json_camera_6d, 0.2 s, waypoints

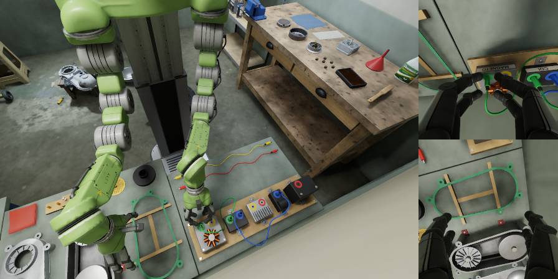R -256 317 586, 5 60 80, 17 79 -59, 126, tips 18 -74 147, 18 74 147, -18 74 147, -18 -74 147. L -34 291 697, 7 85 53, 97 -17 14, 19, tips 18 18 147, 18 -17 146, -18 -19 147, -18 18 147. Base. Camera 830, 3 -56 -83
{"right": {"position": [-0.256, 0.317, 0.586], "rotation": [0.984, -0.167, 0.068, 0.175, 0.786, -0.593], "gripper": 0.126, "thumb": [0.018, -0.074, 0.147], "index": [0.018, 0.074, 0.147], "middle": [-0.018, 0.074, 0.147], "ring": [-0.018, -0.074, 0.147]}, "left": {"position": [-0.034, 0.291, 0.697], "rotation": [-0.213, -0.504, 0.837, 0.975, -0.172, 0.144], "gripper": 0.019, "thumb": [0.018, 0.018, 0.147], "index": [0.018, -0.017, 0.146], "middle": [-0.018, -0.019, 0.147], "ring": [-0.018, 0.018, 0.147]}, "base": [0.000, 0.000, 0.000]}

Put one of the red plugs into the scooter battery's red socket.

{"right": {"position": [-0.255, 0.317, 0.586], "rotation": [0.981, -0.178, 0.079, 0.190, 0.782, -0.594], "gripper": 0.126, "thumb": [0.018, -0.074, 0.147], "index": [0.018, 0.074, 0.147], "middle": [-0.018, 0.074, 0.147], "ring": [-0.018, -0.074, 0.147]}, "left": {"position": [-0.033, 0.271, 0.686], "rotation": [-0.143, -0.534, 0.833, 0.982, -0.179, 0.054], "gripper": 0.026, "thumb": [0.018, 0.023, 0.147], "index": [0.018, -0.023, 0.146], "middle": [-0.018, -0.023, 0.147], "ring": [-0.018, 0.022, 0.147]}, "base": [0.000, 0.000, 0.000]}
